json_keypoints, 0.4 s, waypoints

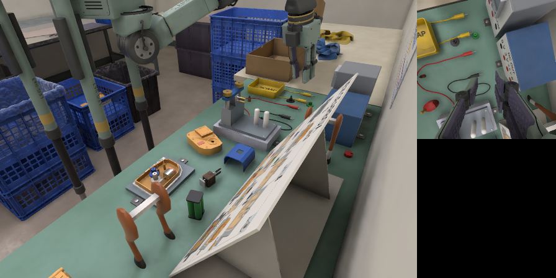R 754 -10 164, 19 10 -98, 79 -60 10, 30. Base. Camera 675 -786 461, -22 78 -58, 97 25 -3
{"arm": {"points": [730.9, -22.0, 281.3, 734.1, 4.6, 161.7, 773.9, -25.4, 166.5]}, "base": [0.0, 0.0, 0.000]}

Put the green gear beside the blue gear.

{"arm": {"points": [800.4, 54.1, 265.9, 781.1, 87.8, 149.7, 830.4, 78.8, 149.7]}}
